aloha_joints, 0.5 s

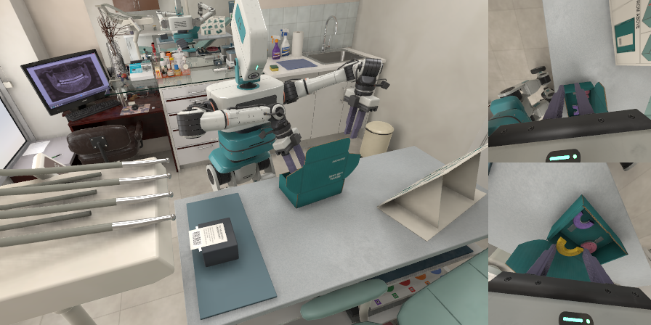R joints 111 23 -97 114 83 -70 -115, 456 15 124, 42 23 -88, -50 87 -1, 68. L joints 122 52 -97 94 -64 104 -51, 439 268 217, -2 -9 -100, 99 -10 -1, 26. Torso joints 300. Base. Camera 1064 -528 742, -73 36 -58, 47 88 -4
[2.126, 0.915, -1.690, 1.645, -1.125, 1.818, -0.888, 0.21, 1.943, 0.397, -1.693, 1.990, 1.442, -1.228, -2.003, 0.53, 0.300, 0.000, 0.000, 0.000]

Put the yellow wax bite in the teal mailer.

[2.125, 0.916, -1.690, 1.647, -1.125, 1.816, -0.888, 0.21, 1.768, 0.253, -1.812, 1.902, 1.207, -1.113, -1.918, 0.51, 0.301, 0.000, 0.000, 0.000]
